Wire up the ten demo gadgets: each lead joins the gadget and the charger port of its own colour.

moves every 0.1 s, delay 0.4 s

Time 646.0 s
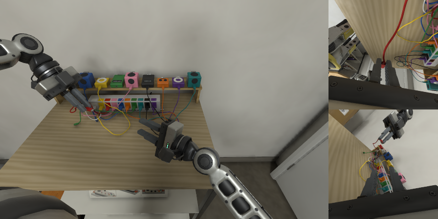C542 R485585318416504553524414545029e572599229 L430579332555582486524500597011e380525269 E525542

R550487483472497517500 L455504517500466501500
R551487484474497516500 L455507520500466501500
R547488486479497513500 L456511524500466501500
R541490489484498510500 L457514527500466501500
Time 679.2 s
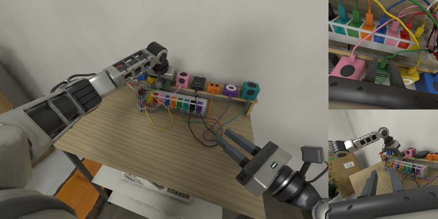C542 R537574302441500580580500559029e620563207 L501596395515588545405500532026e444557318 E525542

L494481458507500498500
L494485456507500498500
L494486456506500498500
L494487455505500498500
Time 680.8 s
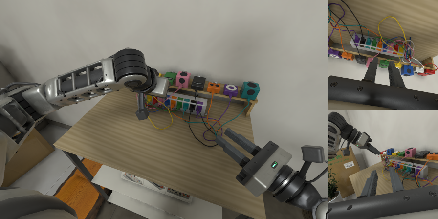C542 R537574302441500580580500559029e620563207 L495575346521575562405500532026e415557309 E525542

L525511537496500501500
L525512538495500502500
L524513538495500502500
L522514537494500502500
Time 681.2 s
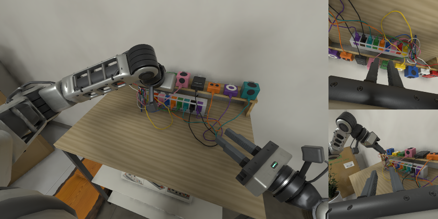C542 R537574302441500580580500559029e620562207 L502578357520578559405500532021e424559312 E525542

L518515534494500502500e531492508
L515514529495500501500
L510511521497500501500
L505508513
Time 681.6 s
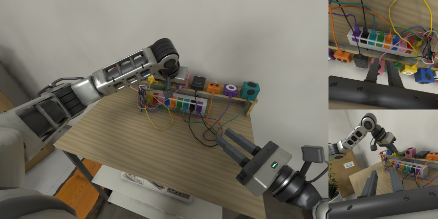C542 R537574302441500580580500559029e620562207 L513584373517584552405500531021e440559317 E525542

L502504507500500500500
hold
hold
hold
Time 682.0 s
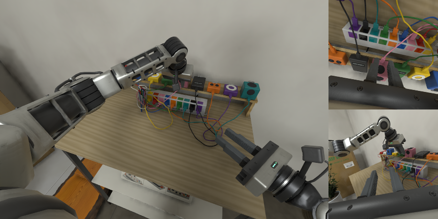C542 R537574302441500580580500559029e620562207 L517589383516587548405500531021e449557319 E525542

L500503504500502500500
L501505509500503500500
L503508513500506500500
L504510514500508500500
L503512512500507500500
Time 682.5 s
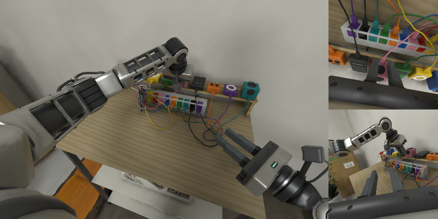C542 R537574302441500580580500559029e620562207 L517589384516586548405500532021e450557319 E525542

L502511510500506500500
L502509507
L502506504
L501503502
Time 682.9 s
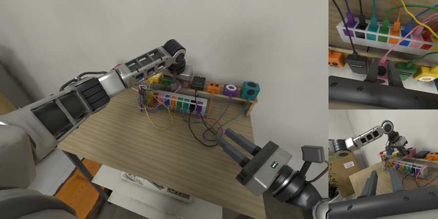C542 R537574302441500580580500559029e620562207 L518593389520587546409500540021e452556319 E525542

hold
hold
hold
L500500500500500500479
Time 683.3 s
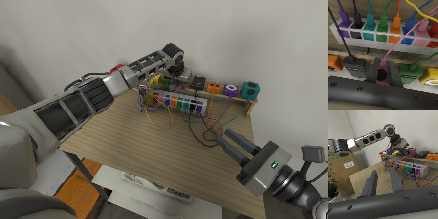C542 R537574302441500580580500559029e620562207 L519597392522587545410500544021e454557319 E525542

hold
hold
hold
hold
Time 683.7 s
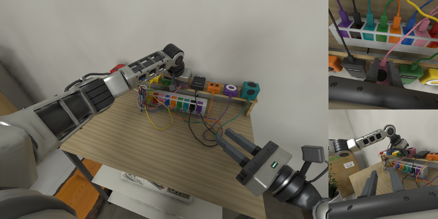C542 R537574302441500580580500559029e620562207 L519597392522587545410500544011e454557319 E525542

hold
L501500500501494499500
L502500499501489499500
L502500499501490500500
L501500499501495500500
L501500499500498499500
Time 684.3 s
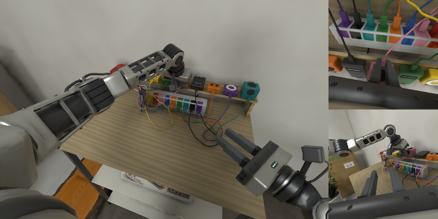C542 R537574302441500580580500559029e620562207 L519597392521586546409500541011e455557318 E525542

hold
L500500500500500500500
hold
hold
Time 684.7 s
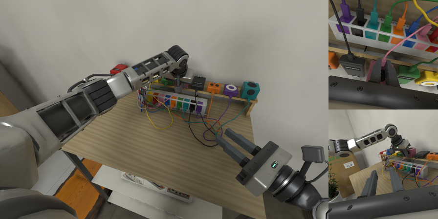C542 R537574302441500580580500559029e620562207 L520597391516586549405500532011e456557318 E525542

L501500503
L503500506
L503500508
L503500510
L503500509
hold
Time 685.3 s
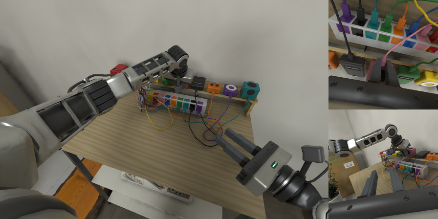C542 R537574302441500580580500559029e620563208 L520597392516586548405500532011e457557319 E525542

hold
L502500504
L500500500
L500499499
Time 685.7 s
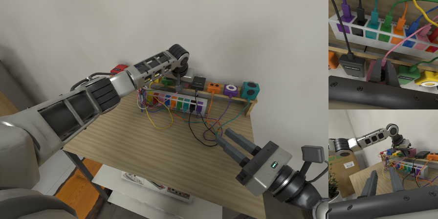C542 R537574302441500580580500559029e620563208 L520597393515587547405500532011e459556319 E525542

L500499498
L500499498
hold
hold
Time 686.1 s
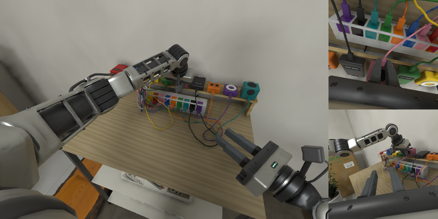C542 R537574302441500580580500559029e620562207 L520597391516586549405500532011e456557318 E525542

L500499499500500500511
L500499500
L500498499
L499495499
L496487495
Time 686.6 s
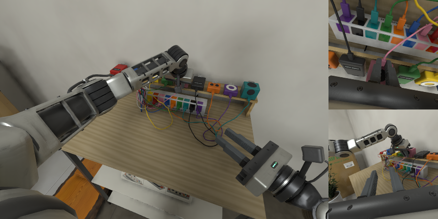C542 R537574302441500580580500559029e620562207 L520597391517585549405500532011e456557318 E525542

L490479490
L475476488499499500500
L460479490499497500500e461495500
L451486498499497500500
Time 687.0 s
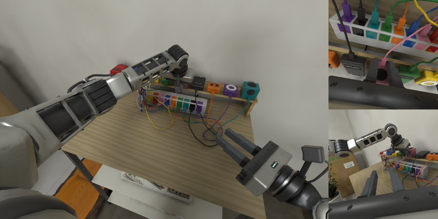C542 R537574302441500580580500559029e620562207 L520595391516586549405500532022e455557318 E525542

L448493505499497501500
L448498512
L449501515499498500500
L449503518
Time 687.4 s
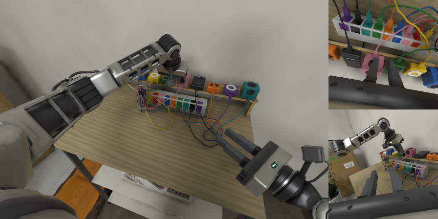C542 R537574302440500580580500560029e620563207 L507586387515586549404500529022e440555318 E525542

L451505520499499500500
L457507520500499500500
L464508519
L474507515
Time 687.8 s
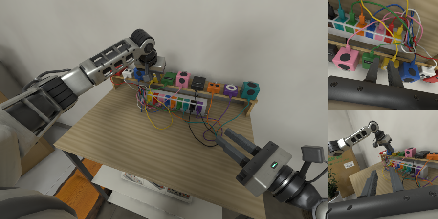C542 R537574302441500580580500559029e620563207 L485585392514586549404500526022e427554315 E525542

L484505510
L493502505
L498501501
hold
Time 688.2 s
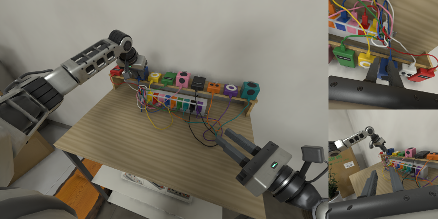C542 R537574302441500580580500559029e620563207 L467588400513586549403500525022e422554313 E525542

hold
L502503503500498501500
L503506507500496500500
L505510510500493500500
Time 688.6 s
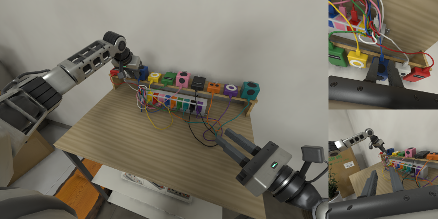C542 R537574302441500580580500559029e620563207 L464589402513586549403500525022e422554313 E525542

L504512511500491500500
L504513510500492500500
L503512508500494500500
L502509506
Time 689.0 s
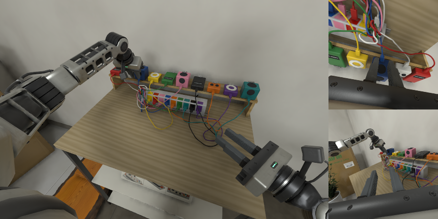C542 R537574302441500580580500559029e620563207 L465591404511586549402500521022e426554315 E525542

L501506504501499500500
hold
hold
hold
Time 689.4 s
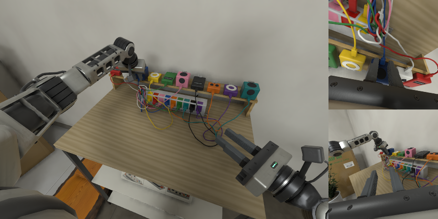C542 R537574302441500580580500559029e620563207 L467596408506587550401500511022e432555316 E525542

L500500500500500500478
hold
hold
hold
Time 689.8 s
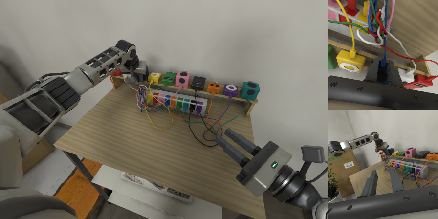C542 R537574302441500580580500559029e620563207 L467597409505586550401500511022e432555316 E525542

hold
hold
hold
L500500500500504500500
L499500501500508500500
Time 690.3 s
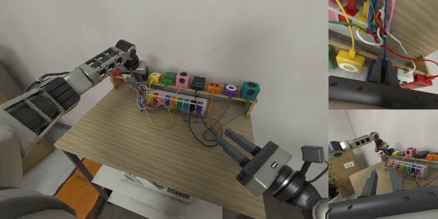C542 R537574302441500580580500559029e620563207 L467597409505586550401500510011e432555316 E525542

L498500501500512500500e493496499
L498500501500513500500
L498499501500511500500
L499500500500507500500
hold
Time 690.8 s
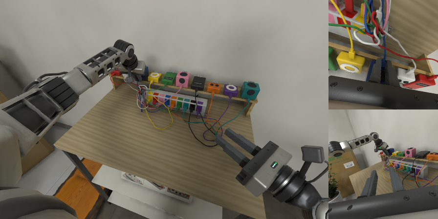C542 R537574302441500580580500559029e620563207 L466597409511586549402500521011e430555316 E525542

hold
L501500501
L501500502
L502500505
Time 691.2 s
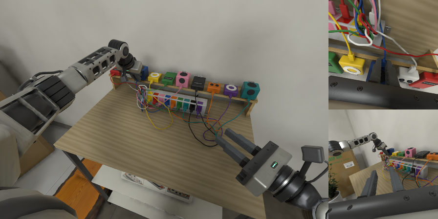C542 R537574302441500580580500559029e620563207 L466597409516586548405500532011e429554316 E525542

L503500508
L504500510
L504500510
hold
hold
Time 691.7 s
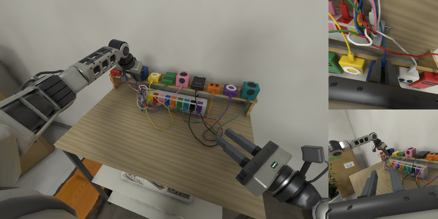C542 R537574302441500580580500559029e620563208 L466597409516587547405500532011e431554317 E525542

hold
L502500505
L500500500
L500499499
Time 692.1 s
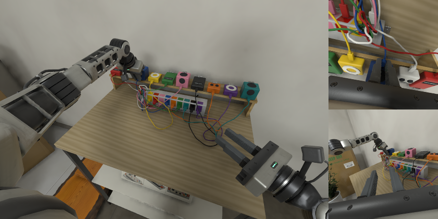C542 R537574302441500580580500559029e620563208 L466597410515588545405500532011e433553318 E525542

L500499498
hold
hold
hold
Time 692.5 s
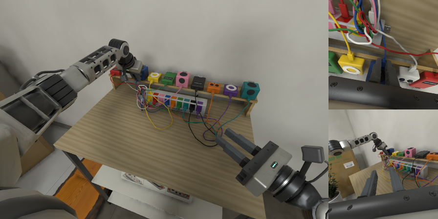C542 R537574302441500580580500559029e620563207 L466597409516587547405500531011e430554316 E525542

L500499499500500500515
L500499500
L500498499
L499496498
L500488493
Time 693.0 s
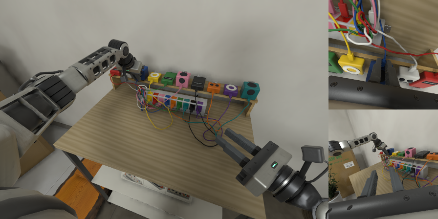C542 R537574302441500580580500559029e620563207 L466597409516586548405500531011e430554316 E525542

L502480485
L506477472502500499500
L511478461504500498500
L514481455505500498500
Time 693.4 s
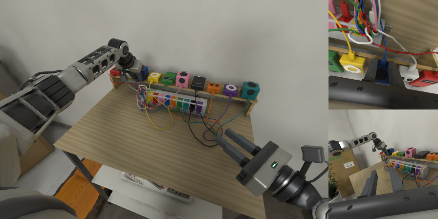C542 R537574302441500580580500559029e620563207 L466594408516586548405500532026e428554316 E525542

L517484454505500498500
L518488453504500498500
L519491453503501499500e482496489
L518493457503501499500
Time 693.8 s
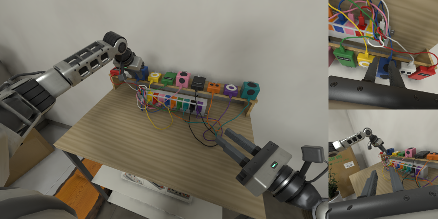C542 R537574302440500580580500560029e620563207 L470585393517583553405500531026e415554310 E525542

L516495463502500499500
L511497473
L508498483
L504499492500500500500
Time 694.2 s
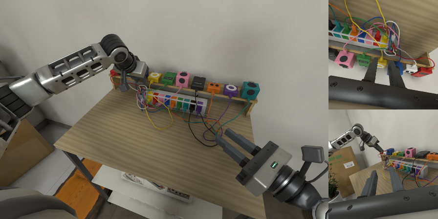C542 R537574302440500580580500560029e620563207 L478580373519579558405500532026e407553305 E525542

hold
hold
hold
hold
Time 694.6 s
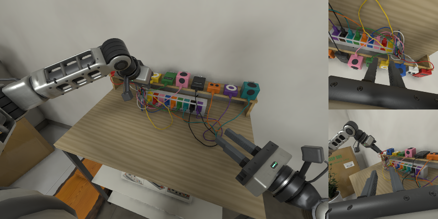C542 R537574302441500580580500559029e620563207 L481579365519579558405500532026e407553304 E525542

hold
hold
hold
hold
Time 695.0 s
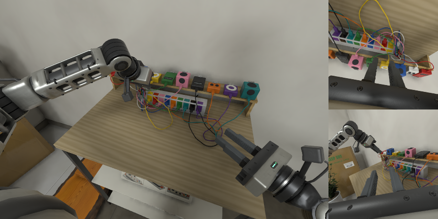C542 R537574302441500580580500559029e620563207 L481579365519579558405500532026e407553304 E525542

hold
hold
hold
hold
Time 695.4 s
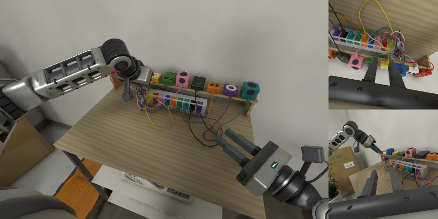C542 R537574302441500580580500559029e620563207 L481579365519579558405500532026e407553304 E525542

done
